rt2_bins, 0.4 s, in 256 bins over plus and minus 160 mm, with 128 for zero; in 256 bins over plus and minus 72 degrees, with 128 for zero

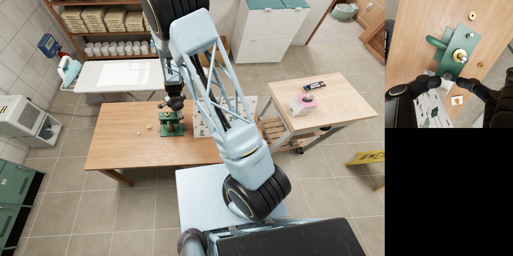R 609 207 1024, 8 2 -100, 95 30 8, 30, tips 0 -28 158, 30 125 157, 0 25 160, -30 123 159. Base. Camera 5 194 1879, 49 -7 -87, -15 -99 0

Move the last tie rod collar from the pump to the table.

0 128 128 116 128 128 128 223 128 132 128 128 128 128 128 124 128 128 128 128 128 128 128
